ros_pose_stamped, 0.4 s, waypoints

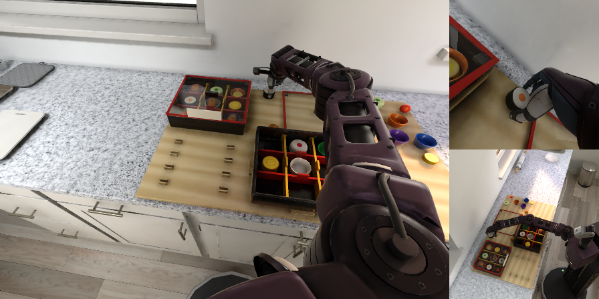R 592 -544 947, 0 0 -100, 77 -64 0, 35, tips 13 7 104, 12 72 105, 6 37 62, -8 34 56, -18 33 50. Base. Camera 115 -43 1421, 53 -32 -79, -52 -85 0
pose: {position: {x: 0.5918, y: -0.5438, z: 0.9473}, orientation: {x: 0.906, y: 0.422, z: 0.001, w: 0.001}}
gripper: {position: 0.0350}
thumb: {thumb_x: 0.0129, thumb_y: 0.0068, thumb_z: 0.1043}
index: {index_x: 0.0125, index_y: 0.0719, index_z: 0.1052}
middle: {middle_x: 0.0055, middle_y: 0.0369, middle_z: 0.0623}
ring: {ring_x: -0.0081, ring_y: 0.0342, ring_z: 0.0556}
little: {little_x: -0.0181, little_y: 0.0332, little_z: 0.0499}
base: {forward: 0.0000, left: 0.0000, turn_left: 0.000}

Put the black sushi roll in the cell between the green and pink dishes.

pose: {position: {x: 0.5919, y: -0.5438, z: 0.9474}, orientation: {x: 0.906, y: 0.422, z: 0.001, w: 0.001}}
gripper: {position: 0.0244}
thumb: {thumb_x: 0.0130, thumb_y: 0.0143, thumb_z: 0.1043}
index: {index_x: 0.0125, index_y: 0.0645, index_z: 0.1052}
middle: {middle_x: 0.0055, middle_y: 0.0369, middle_z: 0.0624}
ring: {ring_x: -0.0081, ring_y: 0.0342, ring_z: 0.0549}
little: {little_x: -0.0176, little_y: 0.0331, little_z: 0.0495}
